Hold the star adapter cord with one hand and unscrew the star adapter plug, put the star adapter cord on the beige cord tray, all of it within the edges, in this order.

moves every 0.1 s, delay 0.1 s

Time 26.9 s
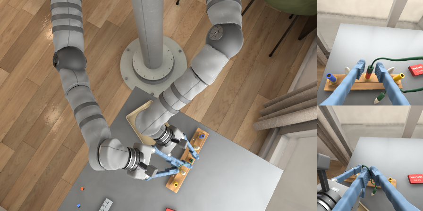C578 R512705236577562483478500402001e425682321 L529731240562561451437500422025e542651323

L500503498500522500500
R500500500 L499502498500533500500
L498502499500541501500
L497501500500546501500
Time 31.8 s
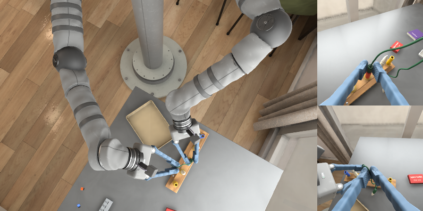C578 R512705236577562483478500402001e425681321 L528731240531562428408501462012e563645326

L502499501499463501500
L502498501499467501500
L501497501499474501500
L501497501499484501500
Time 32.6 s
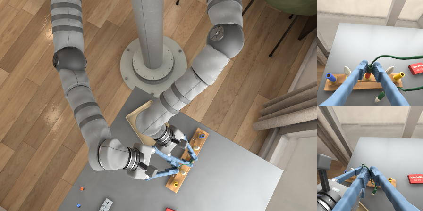C578 R512705236577562483478500402001e425682321 L528731240561562451437501422012e542651323

hold
L500497500499500500513
hold
hold
L500498500
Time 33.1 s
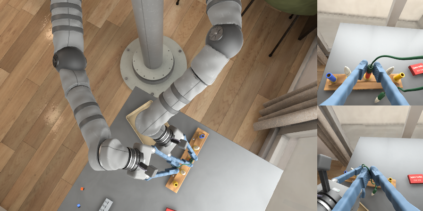C578 R512705236577562483478500402001e425682321 L529731240562562451437500422025e542651323

hold
hold
R500500500 L500501499500503500500
L500502499500511500500
L500502498500522500500
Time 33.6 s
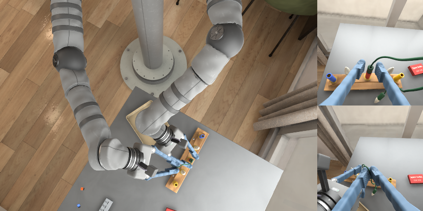C578 R512705236577562483478500402001e425682321 L529731240561562450436500423025e543650323

L499502498500533500500
L498502499500541501500
L497501499500546501500
L496500501500548501500
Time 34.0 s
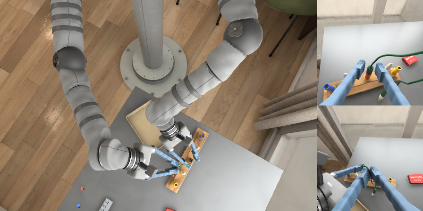C578 R512705236577562483478500402001e425682321 L529731239541561432414501449025e561645325

L496500501500549501500e577496525
L495500502500549501500e575504529
L496501502500549501500e574516532
L497501503500549500500e567523533
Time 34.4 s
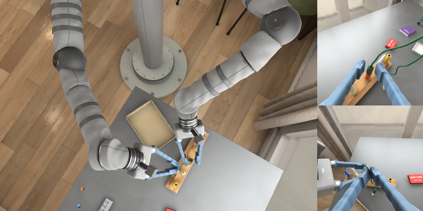C578 R512705236577562483478500402001e425682321 L527732239502562421400500497025e584646333

L498500502500549500500e549512527
L498499502499548501500e521490515
L497498500499546502500
L498495499498545502500e475469490
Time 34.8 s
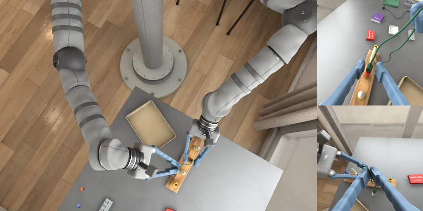C578 R512705236577562483478500402001e425682321 L526733240460563433415501552025e594646339

L499494499499545502500e470486485
L501496501500546501500e471509482
L501500505501543499500e472526482
L502503507501537498500
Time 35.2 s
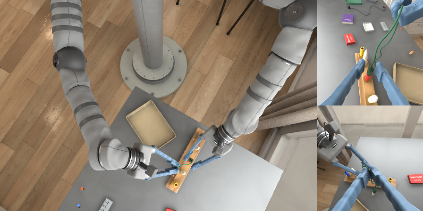C578 R512705236577562483478500402001e425682321 L525731239435560454443500582025e586645334

L501502506501526499500
L501501504
hold
hold
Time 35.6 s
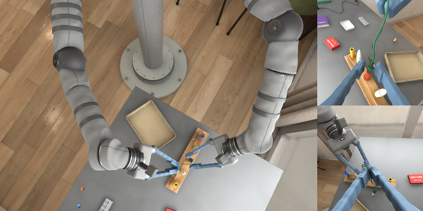C578 R512705236577562483478500402001e425682321 L526731241425561474467500595025e580652331

hold
hold
L500500500500500500475
hold
hold
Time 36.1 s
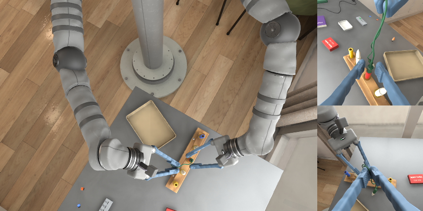C578 R512705236577562483478500402001e425682321 L526731241425561475468500595025e580652330

hold
hold
hold
L500500500500499500500
L500500500500493500500
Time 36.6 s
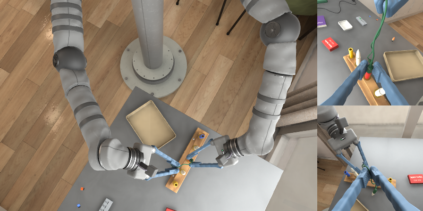C578 R512705236577562483478500402001e425682321 L526731241425561475468500595012e580652330

L500500499500485500500
L500500498500476500500
L501500498500469500500
L501500498501465500500
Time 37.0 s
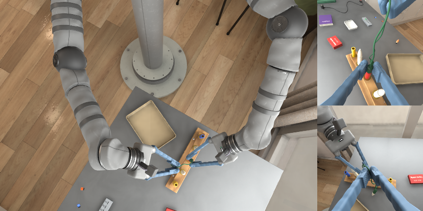C578 R512705236577562483478500402001e425682321 L526731240430561462453501588012e586645334

L501500498501464500500
L501500498501463500500
L501501499501463500500
L501501499502463501500
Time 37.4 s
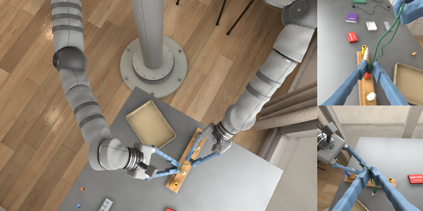C578 R512705236577562483478500402001e425682321 L526731240451561438422501562012e594644339

L502500499502463501500
L502500499501463502500
L501501500501463502500e469500481
R500500500 L501501500500462502500e450480474
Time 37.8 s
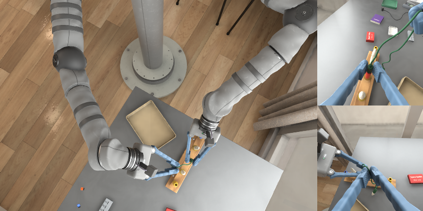C578 R512705236577562483478500402001e425682321 L527731240480562424404502526012e593651337

L502500499500462502500e440475472
L502500500499462501500e438483474
R500500500 L502500500499462501500e439493478
L502500500499461501500e439500480
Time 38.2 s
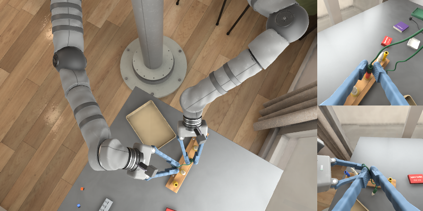C578 R512705236577562483478500402001e425681321 L528731240512562422401501486012e574644329

L502500500499461501500e438505483
L503500500499461501500
L502499501499462501500
L502498501499466501500
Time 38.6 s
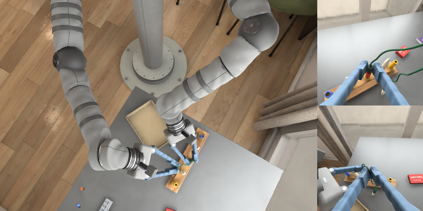C578 R512705236577562483478500402001e425681321 L528731240543562434415501447012e555646324

L502497501499470501500
L501497501499480501500
hold
hold
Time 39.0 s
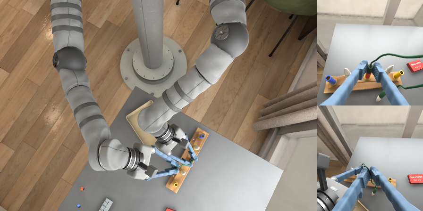C578 R512705236577562483478500402001e425682321 L529731240560562450435501424012e542651323

hold
L500497500499499500500
hold
hold
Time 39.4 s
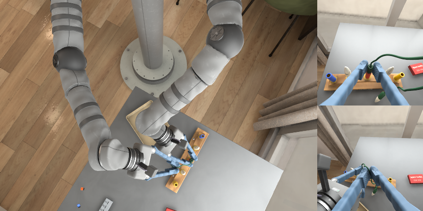C578 R512705236577562483478500402001e425682321 L529731240561562451437501422012e542651323

hold
L500497500499500500513
hold
hold
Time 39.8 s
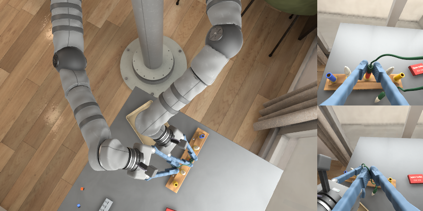C578 R512705236577562483478500402001e425682321 L529731240562562451438501422012e541651323

hold
hold
hold
R500500500 L500501499500502500500
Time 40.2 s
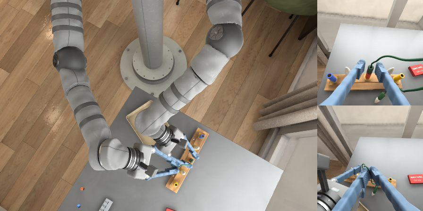C578 R512705236577562483478500402001e425682321 L529731240562561451438500422025e542651323

L500502499500509500500
L500503499500517500500
L499502498500529500500
L499502499500538501500
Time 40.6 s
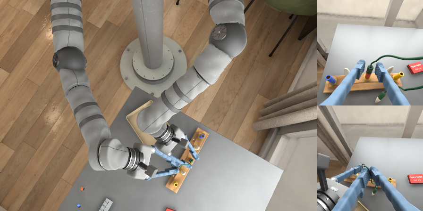C578 R512705236577562483478500402001e425682321 L529731240557561445430500429025e548649323

L498501499500544501500
L497500500500547501500
L495500501500549501500e577494523
L495500501500549501500e576500527
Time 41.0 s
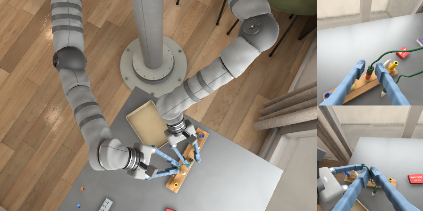C578 R512705236577562483478500402001e425682321 L528731239527561426406500467025e571645328

L495501502501550501500e575512531
L496501503501549500500e571522534
L497501503500549500500e558519531
L498499502499548501500e533499520
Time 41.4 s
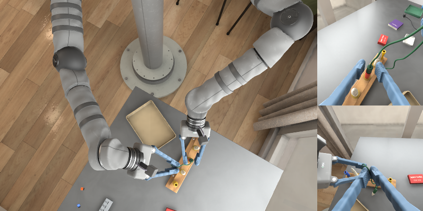C578 R512705236577562483478500402001e425682321 L527732240487563423402501518025e592648337

L498499501499547502500
L498496499498545502500e480466493
L499494499498545502500e471477486
L501494500499546501500e471500483
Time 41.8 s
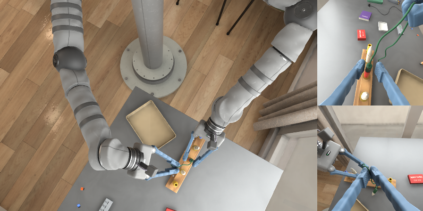C578 R512705236577562483478500402001e425682321 L525732240451562438422500562025e591642337

L501498504501545500500e472520482
L501502506502540499500
L501503506501530499500
L501502505501519499500
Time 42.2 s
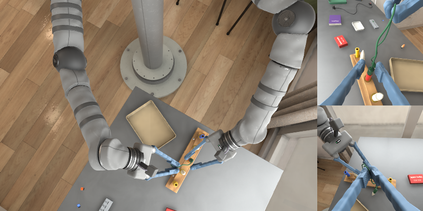C578 R512705236577562483478500402001e425682321 L525731240428561466457500590025e582649332

hold
hold
hold
hold
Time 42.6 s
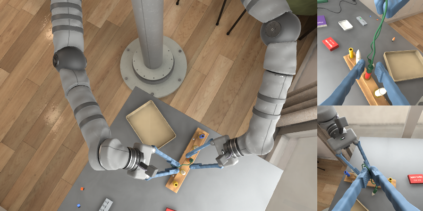C578 R512705236577562483478500402001e425682321 L526731241425562475468500595025e580652330

hold
L500500500500500500475
hold
hold
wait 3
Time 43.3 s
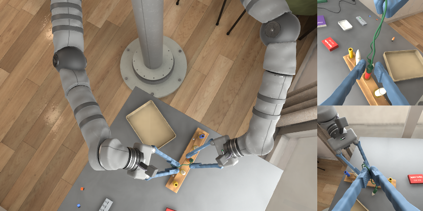C578 R512705236577562483478500402001e425682321 L526731241425562475468500595013e580652330

hold
hold
L500500500500496500500
L500500499500489500500
L500500499500480500500
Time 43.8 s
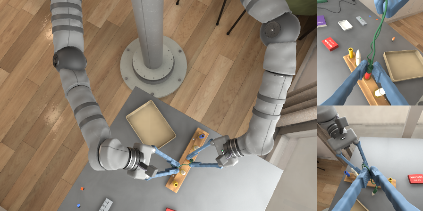C578 R512705236577562483478500402001e425682321 L526731241426562474467500594012e581650331

L501500498500472500500
L501500498500466500500
L501500498501463500500
L501500498501462500500
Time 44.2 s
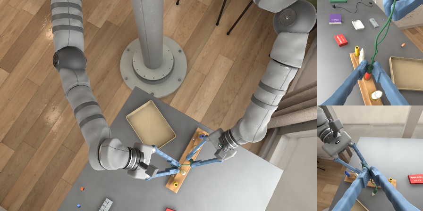C578 R512705236577562483478500402001e425682321 L526731240437561452440501580012e589642336

L501500499501463500500
L501501499501463501500
L502501499501463501500
L502500499501463502500
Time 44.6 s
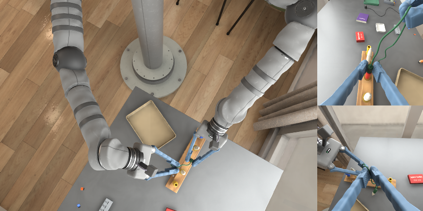C578 R512705236577562483478500402001e425682321 L527731240463561430413502549012e596648340

L501501500501463502500e479511486
L501501500501463502500e456484476
L501500500500462502500e443474472
R499500500 L502500500500462502500e438478473
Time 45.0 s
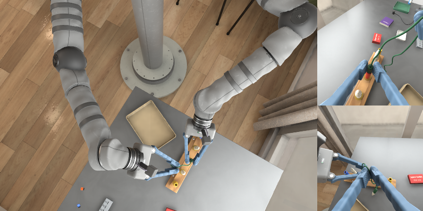C578 R512705236577562483478500402001e426681321 L527731240496562421400501506012e586647334

L502500500500461502500e438489476
L502500500500461501500e439497479
R500500500 L502500500499461501500e439503482
L502500501499462501500e439508485
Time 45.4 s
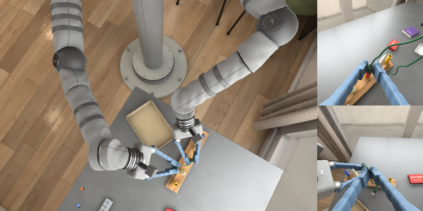C578 R512705236577562483478500402001e425682321 L528731240529562427407501464012e567644327

L503499501499462501500
L502498501499464501500
L502498501499468501500
L501498501499475500500
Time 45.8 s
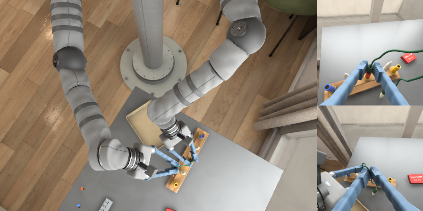C578 R512705236577562483478500402001e425682321 L528731240552562441424500435012e549648323

hold
hold
hold
hold
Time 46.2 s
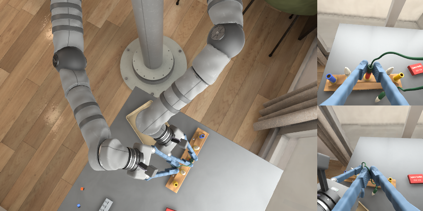C578 R512705236577562483478500402001e425682321 L529731240561561450437500422012e542651323

L500500500500500500500
hold
R500497500 L500497500
R500492500 L500491500
R499485501 L499483501
R496478503e497493498 L496476502
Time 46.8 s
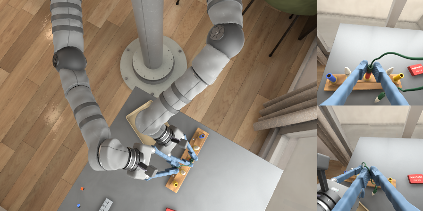C578 R512704236577562483478500402001e425681320 L529729240561561450437500422012e543649323

R493473505 L493471504500501500500
R491470506 L490468505500503500500
R490472508500502500500 L490470506500507500500
R489478509500504500500 L489476506500513500500
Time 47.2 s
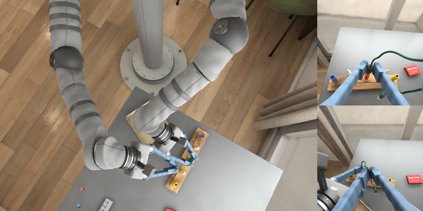C578 R510696238577562483478500402001e422679320 L527720241560561449436500424012e544642324

R489487511500507499500 L490484506501518500500
R489493512500508499500 L489490506501522500500
R489497512500508499500 L489494506500524500500
R489498512500508499500 L489496507500525500500
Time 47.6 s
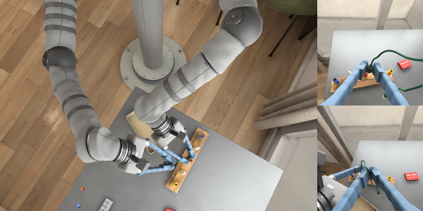C578 R507692241576561477471500404001e415683322 L523715243550562439422500437012e553636326

R490499513500509499500 L489496507500526500500
R490500513500509499500 L489497507500526501500
R490500513500509499500 L489497507500526501500
R489500512500508500500 L489497508500526501500
